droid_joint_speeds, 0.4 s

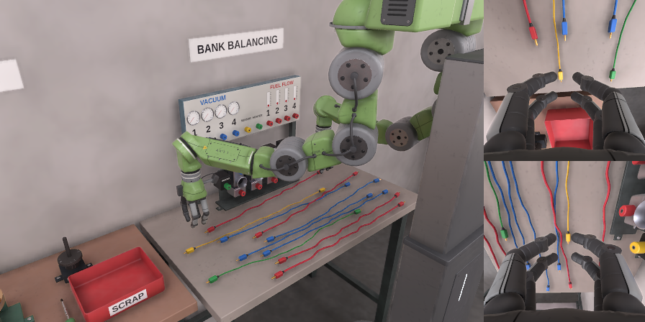R joints -9 -18 54 66 45 -127 54, 464 -136 911, 0 0 -100, 100 0 0, 22, tips 18 -20 146, 18 19 146, -18 19 146, -18 -19 146. L joints 33 -5 58 42 40 -118 1, 462 445 910, -1 0 -100, -99 10 0, 23, tips 18 20 147, 18 -19 147, -18 -19 147, -18 19 147. Torso joints 824. Base. Camera -432 894 1590, 73 -52 -43, -59 -81 -3

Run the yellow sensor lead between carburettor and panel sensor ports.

[0.00, 0.01, 0.00, -0.01, 0.00, 0.00, 0.00, 0.82, 0.000, 0.000, 0.000, 0.000, 0.000, 0.000, 0.000, 0.000, 0.000, 0.000, 0.000, 0.000, 0.00, 0.01, -0.01, -0.01, 0.00, 0.00, 0.00, 0.82, 0.000, 0.000, 0.000, 0.000, 0.000, 0.000, 0.000, 0.000, 0.000, 0.000, 0.000, 0.000, 0.000, 0.035, 0.016, 0.002]
